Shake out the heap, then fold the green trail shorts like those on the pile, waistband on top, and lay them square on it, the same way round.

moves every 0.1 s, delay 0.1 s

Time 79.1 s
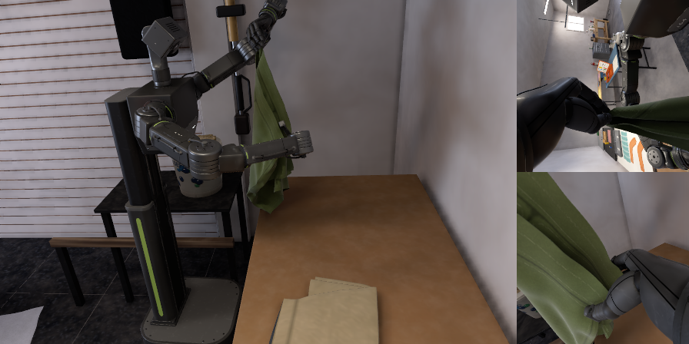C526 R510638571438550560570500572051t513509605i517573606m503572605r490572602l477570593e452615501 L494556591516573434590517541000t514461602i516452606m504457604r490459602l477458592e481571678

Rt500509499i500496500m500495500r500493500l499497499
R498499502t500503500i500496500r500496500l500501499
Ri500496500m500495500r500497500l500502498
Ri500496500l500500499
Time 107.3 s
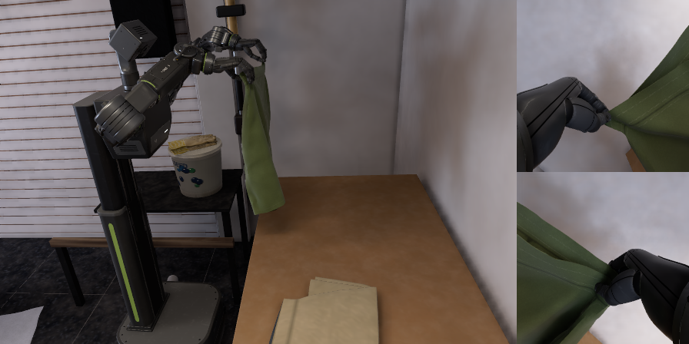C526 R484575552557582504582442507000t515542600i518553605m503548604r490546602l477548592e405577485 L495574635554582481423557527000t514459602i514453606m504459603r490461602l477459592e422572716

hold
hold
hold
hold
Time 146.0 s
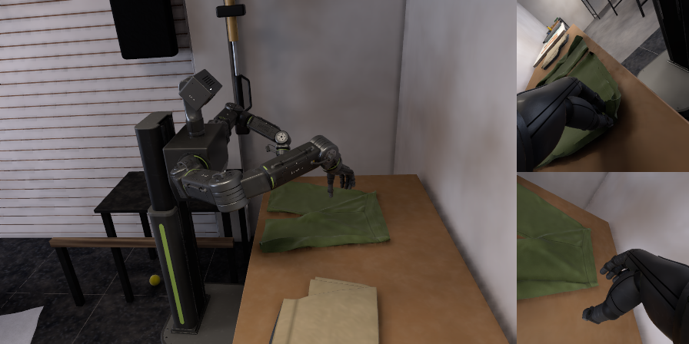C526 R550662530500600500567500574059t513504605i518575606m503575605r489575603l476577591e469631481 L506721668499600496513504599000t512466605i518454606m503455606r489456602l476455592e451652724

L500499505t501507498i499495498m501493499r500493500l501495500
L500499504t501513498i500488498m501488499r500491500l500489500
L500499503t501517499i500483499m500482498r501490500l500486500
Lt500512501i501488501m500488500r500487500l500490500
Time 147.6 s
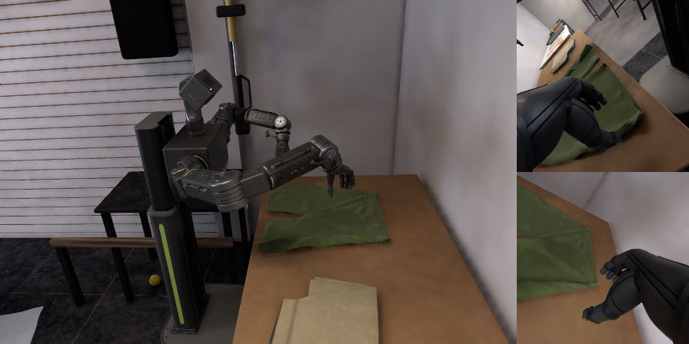C526 R550662530500600500567500574059t513504605i518575606m503575605r489575603l476577591e469631481 L507702670499600497513503599047t513491604i518431605m503431605r489430602l477428592e446651724

L505463468r500498500l500498500
L506465461501500500500t500502500i500498500m500498500r500498500
L507467456t500502500m500498500r500498500l500498500
L507470451t500502500i500498500m500498500r500498500l501500500
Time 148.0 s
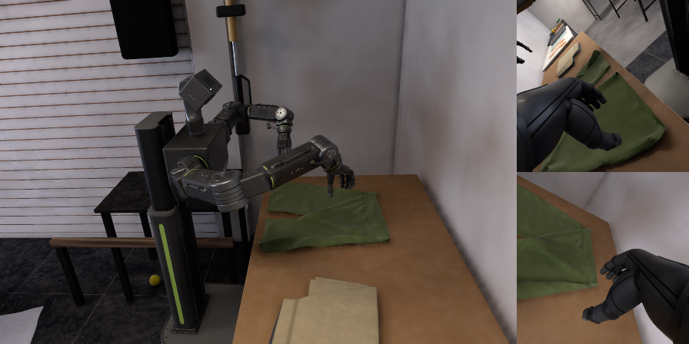C526 R550662530500600500567500574059t513504605i518575606m503575605r489575603l476577591e469631481 L509689660499600498513502599053t513493604i518428605m503428605r489428602l476426592e453650724

L508473447500500499500m500498500l501499500e544486484
L508477445t500502500i500498500r500498500l500498499e547483480
L508481445m500498500e548482475
L507485446500500500500t500502500i500498500r500498500e546483473
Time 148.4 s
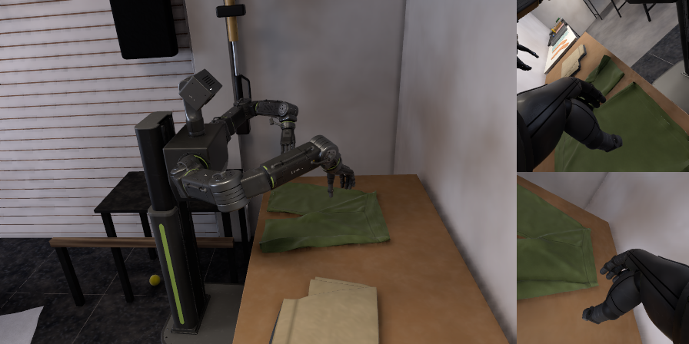C526 R550662530500600500567500574059t513504605i518575606m503575605r489575603l476577591e469631481 L513679643500600500513500599057t513495604i518426605m503426605r489426602l477424591e469645719

L506488450e542484471
L504492465
hold
L500499495
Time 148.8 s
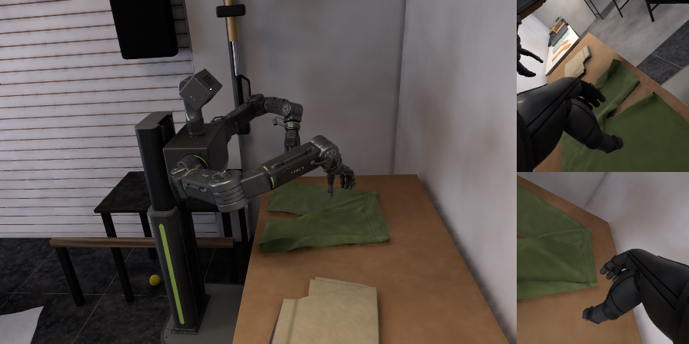C526 R550662529500600500567500574059t513504605i518575606m503575605r489575603l476577591e469631481 L516675626499600500513500599060t512497604i518424605m503424605r489424602l477426592e484639711

hold
hold
hold
hold
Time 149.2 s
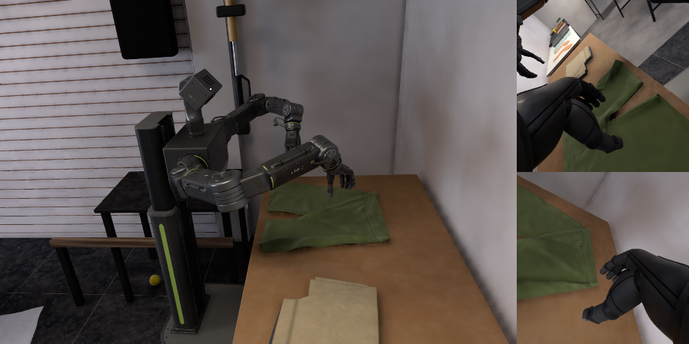C526 R550662530500600500567500574059t513504605i518575606m503575605r489575603l476577591e469631481 L517675625500600500513500599060t512497604i518424605m503424605r489424602l477426592e484639710

hold
R498499499 L499500499 B500500502
R496499497500501500500 L499500498500501500500 B500500503
R495499496 L500500497 B500499505
R494500494500502500500 L500499496500502500500 B501499507
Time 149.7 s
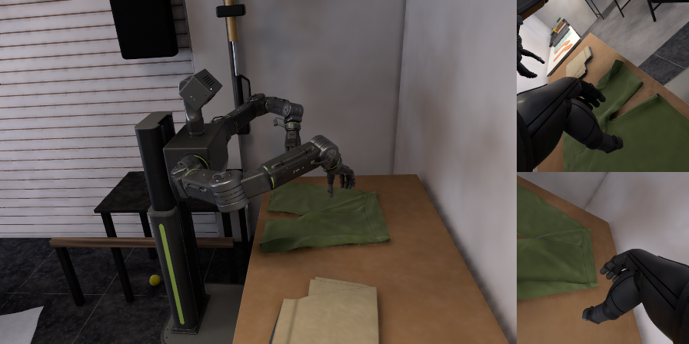C526 R550662530500600500567500574059t513504605i518575606m503575605r489575603l476577591e469631481 L517675625500600500513500599060t512497604i518424605m503424605r489424602l477426592e484639710

R493500492500502500500 L500499494500502500500 B501499509
R493500490500503500500 L500499493500503500500 B501499510
R491499489500503500500 L500500492500503500500 B500499512
R489499488500503500500e489499494 L500499491500503499500 B501499514
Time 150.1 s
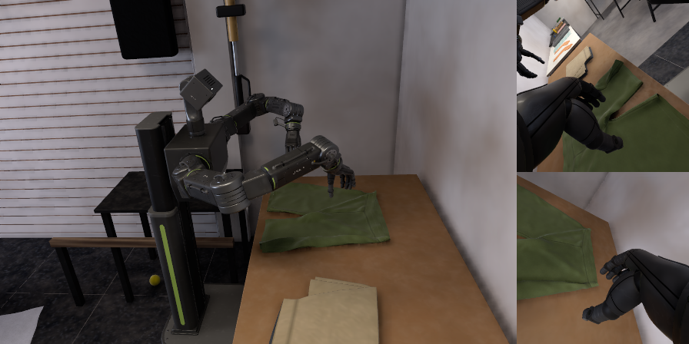C526 R550662530500600500567500574059t513504605i518575606m503575605r489575603l476577591e469632480 L517675625499600500513500599060t512497604i518424605m503424605r489424602l477426592e484639710

R488499486500503500500 L501499489500503499500 B501498515
R488499485500504500500 L502499488500504500500 B501498516
R487500483500504500500 L502500487500504500500 B501498518
R486499482500505500500 L501500487500505500500 B501498519
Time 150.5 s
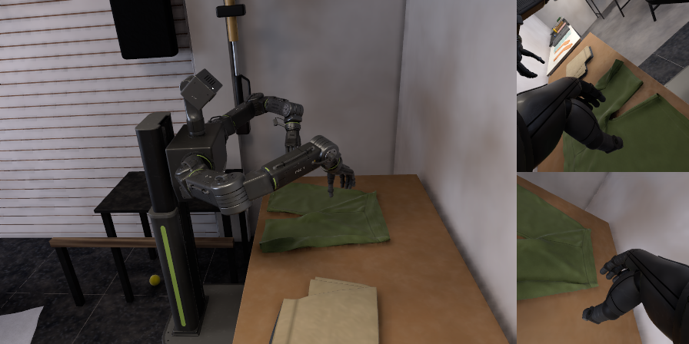C526 R550662530500600500567500574059t513504605i518575606m503575605r489575603l476577591e470632479 L517675625500600500513500599060t512497604i518424605m503424605r489424602l477426592e483638710

R485499482500505500500 L501500487500505500500 B501498520
R484499481500505500500 L501499485500505500500 B502498521
R483500480500505500500 L501499484500505500500 B502498523
R484500479500505500500 L502500484500505499500 B502498524
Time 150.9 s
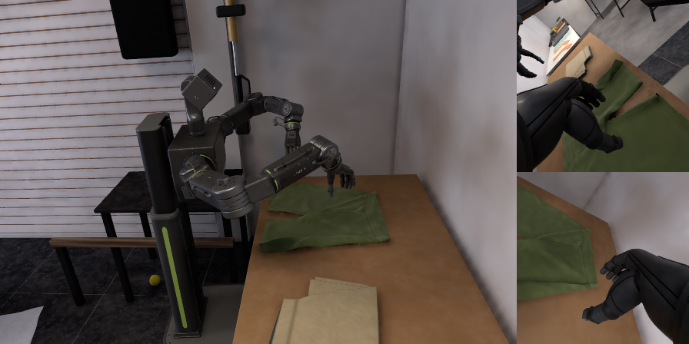C526 R550662530501600500567499574059t513504605i518575606m503575605r489575603l476577591e472633477 L517675625499600500513500599060t512497604i518424605m503424605r489424602l477426592e481638709

R483499478500506500500 L502500484499506499500 B501498524
R482498478500506501500 L501499483499506499500e515496485 B501497524
R481499477500506501500 L502499482500506500500e515496486 B501497525
R481500477500506501500 L502499482500506500500e516495484 B502497525
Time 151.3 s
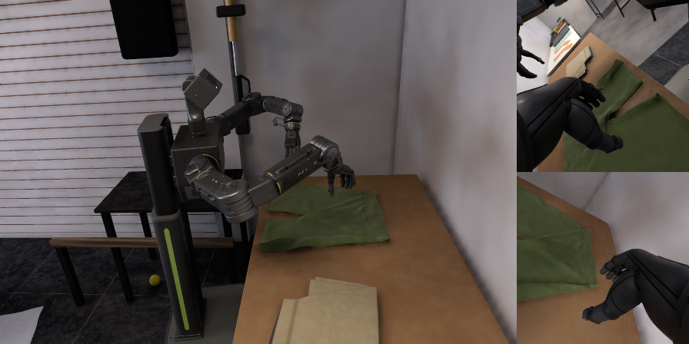C526 R550662531500600500567500574059t513504605i518575606m503575605r489575603l476577591e473636476 L516675625500600500512500599060t513497604i518424605m503424605r489424602l477426592e479637708

R482500476500506500500 L503500482500506500500 B502497525
R482499477500506500500 L502500483500506500500 B502497525
R481499477500506500500 L502500482500506500500 B502498526
R480499477500506500500 L501499482500506499500 B502498526
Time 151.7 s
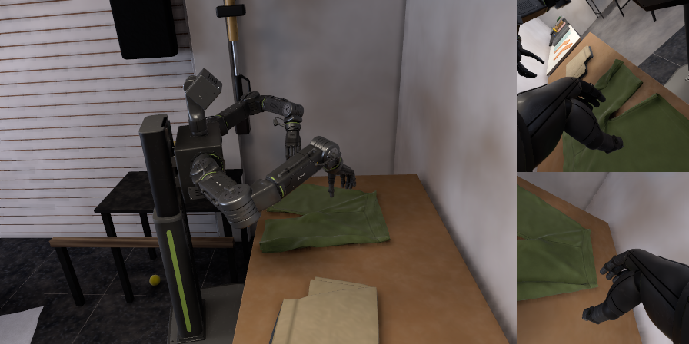C526 R550662530500600501567499574059t513504605i518575606m503575605r489575603l476577591e475639474 L517675625499600500512500599060t513497604i518424605m503424605r489424602l477426592e478636707

R481499477499506500500 L502499483499506499500 B501497525
R482499478499506500500 L502500483499506500500 B501497524
R482499478500506501500 L502500483500506500500 B502498524
R483499479500506501500 L502500484500506500500 B502498524
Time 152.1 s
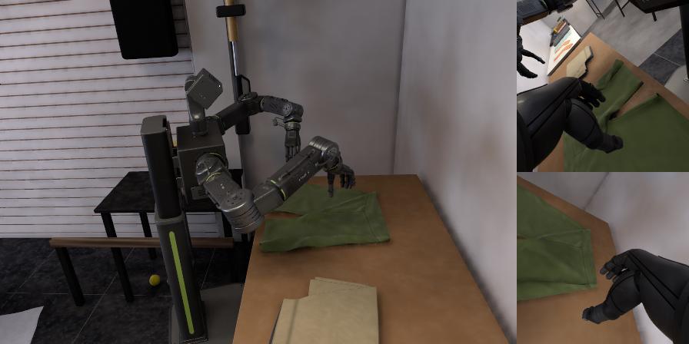C526 R550662530501600500567499574059t513504605i518575606m503575605r489575603l476577591e477643474 L517675625500600500512500599060t513497604i518424605m503424605r489424602l477426592e476636705

R484499480500505501500 L502500486500505500500 B501498523
R483499480499505500500 L501499485500505500500 B501498521
R483499480500505500500 L500499485500505499500e511498488 B502498520
R485499482500505500500 L501499486500505499500e511498488 B502497520
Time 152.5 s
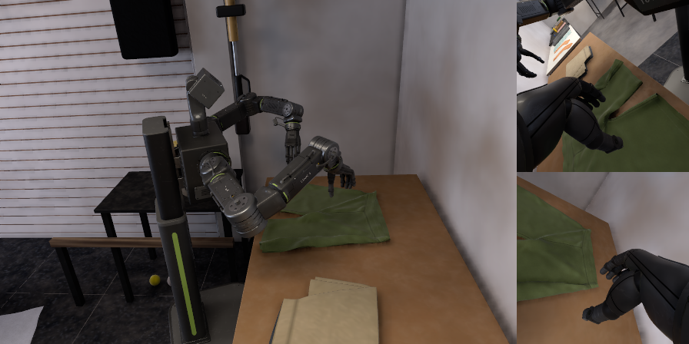C526 R550662530500600500567500574059t513504605i518575606m503575605r489575603l476577591e478646474 L517675625499600500512500599060t513497604i518424605m503424605r489424602l477426592e474636704

R487499484500504500500 L502500488499505500500e510498489 B501498519
R487499485500504500500 L502499489499504500500 B501498517
R487499486500504500500 L500499490500504500500 B501498515
R488499487500504500500e490510499 L500500491500503499500 B501498514
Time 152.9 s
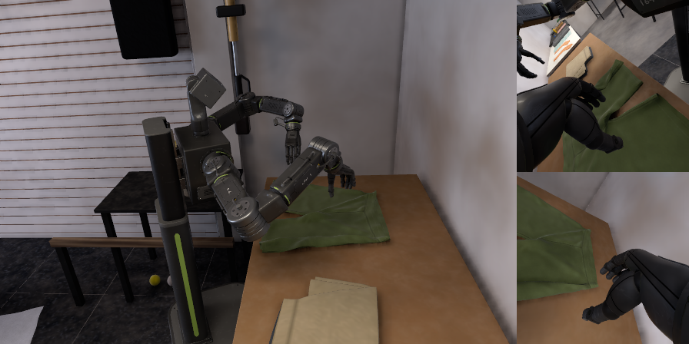C526 R550662530501600500567499574059t513504605i518575606m503575605r489575603l476577591e480650474 L517675625499600500513501599060t513497604i518424605m503424605r489424602l477426592e472635702

R490500488 L500500490500503500500 B501499513
R491500490499502500500 L500500492 B501499511
R492499493499502500500 L500499494500502500500 B500499509
R493499493e493500498 L500499495500502499500 B500499508
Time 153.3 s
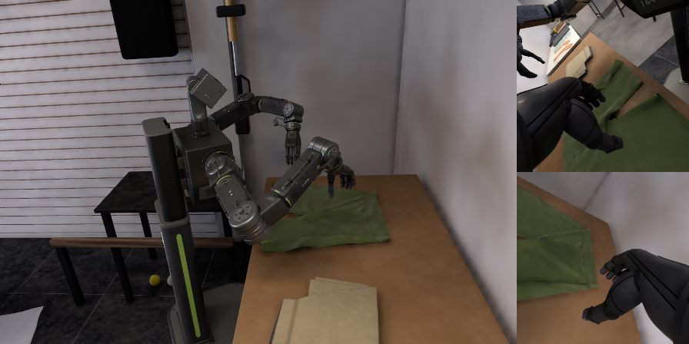C526 R550662530501600500567499574059t513504605i518575606m503575605r489575603l476577591e481653475 L517675625499600500512500599060t513497604i518424605m503424605r489424602l477426592e472635701

R494499494500502500500e493497498 L499499496500502499500 B500500506
R496499496 B500500504
L499500499
L499500500
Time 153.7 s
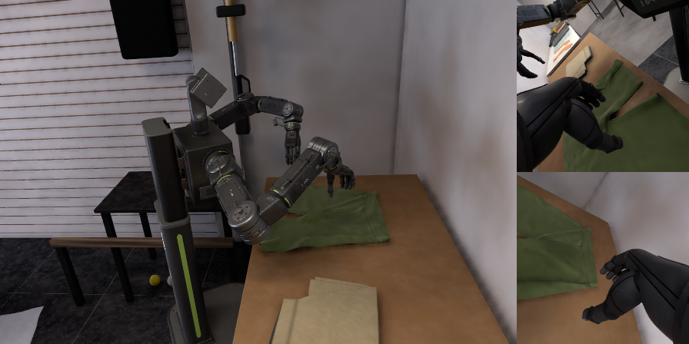C526 R550662530501600500567500574059t513504605i518575606m503575605r489575603l476577591e481653475 L517675625500600500513500599060t513497604i518424605m503424605r489424602l477426592e471635701

hold
hold
hold
R508503502500498500500t500499500i500501500 L495504493497500500500t500499500i500501500m500501500r500501500l500498499
R518507504500496500500l500499500 L491508485494500501500t500498500i500502500m500502500r500502500l500499500
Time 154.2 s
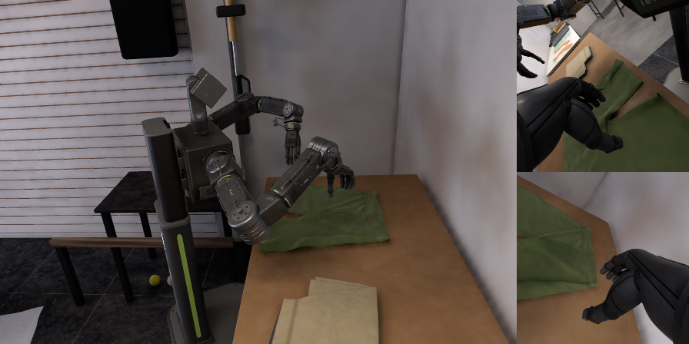C526 R550662530501600500567500574059t513504605i518575606m503575605r489575603l476577591e481653475 L517675625500600500513500599060t513497604i518424605m503424605r489424602l477426592e471635701

R527512506500494500500t500504500i500498500m500498500 L488513478491500502500t500494500i499503500
R531515507500493499500t500501500i500499500m500499500r500499500 L487515475490500502500t500497500m500502500r500503500l499499500
R532518507500492499500t500506500i500497500m500498500 L486517472488500502500t500494500i500504500
R533519508500491499500t500499500i500499500m501500500 L485518470487500502500t500499500i500502500m500503500r500503500l500502500
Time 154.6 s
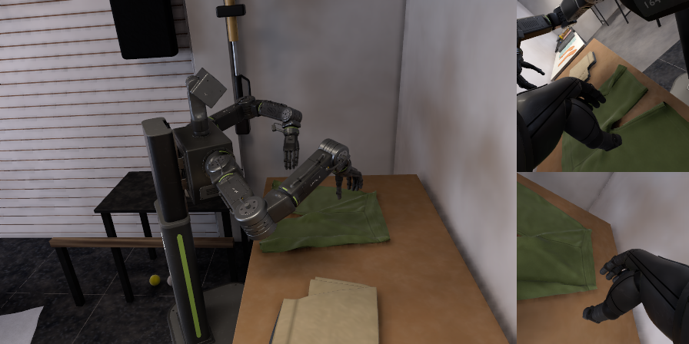C526 R557666531500600500563500578057t513505605i518575606m503574605r489575603l476576591e486650477 L514678618499600492513509599054t513493604i517427605m503426605r489426602l477425592e472639700

R533522509500491499500t500499500l501498501 L485520469487500502500t500495500i500503500m500501500e505524497
R534523509501491499500e517494508 L486521467486500502500t500500501m500502500r500503500e506526494
R533526510501491499500l500499500e529493514 L486523466486500502500t500497500i500502500m500501500r500502500l500501500
R532527510500490499500t500501500i500499500m499499500r500499500e530495516 L486524465485499502500t500499500i500502500m500503500r500503500l500502500
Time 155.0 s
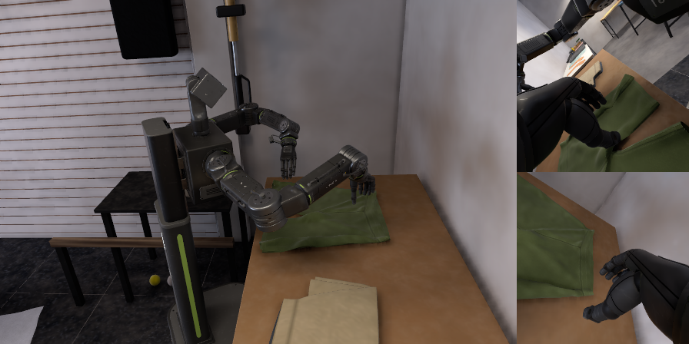C526 R569673535500600501554499584056t513505605i518573606m504574605r489575603l477575592e494647480 L510685606497597477513523596048t513489604i517430605m503428605r489429602l477427592e474647699

R531528511500490499500t500505500i500498500m499498500 L487525465485499502500t500497500m500501500l500502500
R529529511500490498500t500501500i500499500r500499500l500500501 L488525465486500502500t500491499i500505500m500503500l500502500
R526531511501492498500t500504500i500498500m500498500r500499500 L488525465487500502500t500499500i500501500m500501500
R524532511501493498500t500509499i500494500m500496500r500498500l500499500 L489525465488500502500t500502500i500501500m500502500r500501500l500501500
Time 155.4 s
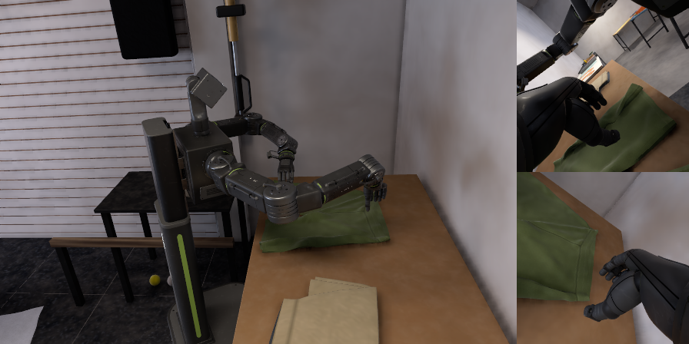C526 R580683539500600502544499590052t513508605i518572606m503572605r490574603l477575591e504645487 L507694593495592461512540591041t513486605i517433605m503431605r489432602l477430592e477659695

R521532511500494499500t500502500i500499500m500499500 L490525467489500502500i500499500m500502500l500501500
R519532511500494499500t500497500l500499500 L491525468490500502500t500502500i500501500r500501500l500501500
R517531511500494499500 L491523471490500501500r500501500e500533479
R514530510501494499500t500497500r500499500l500499500 L492522472491499501500i501500500r500501500l500501500e498531480
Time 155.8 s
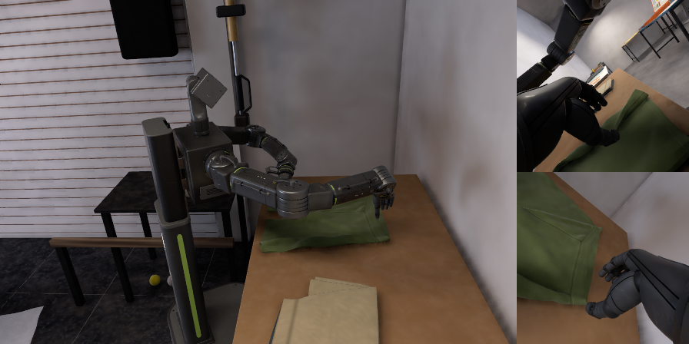C526 R588694542500600502537498593047t513511605i518570606m503570605r490572603l477574591e512647494 L504702581493586449511552585041t513487604i517434605m503433605r489433602l477431592e478672688

R512528509501495499500 L493520475492499501500m500501500
R509525508500496499500 L494518478493499501500
R506517506 L496512486
L497506493i499501500
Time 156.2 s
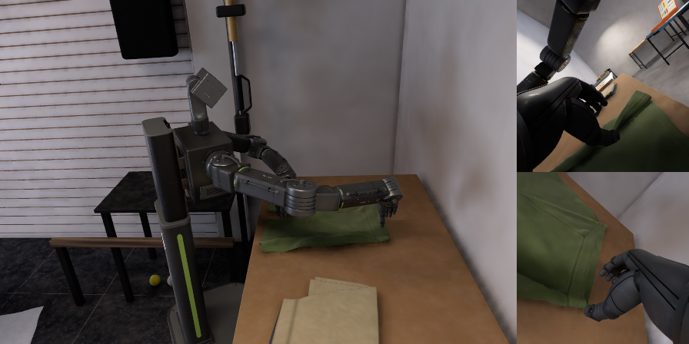C526 R593705546500600503530497595050t513508605i518571606m503571605r490571603l477573592e518650500 L502709571492580441510560580041t513487604i518434605m503434605r489433602l477432592e478683682

hold
R498499501500500499500
hold
R499499500
